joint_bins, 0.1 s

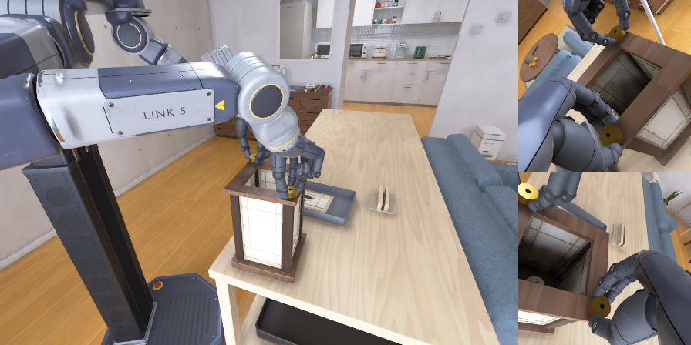R joints 80 76 -93 100 94 -57 -31, 458 -290 249, 0 -1 -100, 70 72 0, 19, tips 15 30 124, 24 63 125, 6 65 125, -10 40 60, -21 40 55. L joints 2 49 -66 100 29 -83 31, 405 -123 249, 0 0 -100, -70 71 0, 19, tips 16 -27 124, 24 -62 126, 6 -61 125, -10 -40 61, -21 -39 55. Torso joints 706. Base. Camera 362 -698 512, 8 88 -47, 99 -11 -3

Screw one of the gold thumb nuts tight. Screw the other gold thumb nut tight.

130 128 124 140 96 132 180 10 128 128 128 128 128 128 128 128 128 128 128 127 128 128 128 133 132 128 122 154 137 92 11 128 128 128 128 128 128 128 128 128 128 128 127 128 128 127 128 128 128 128
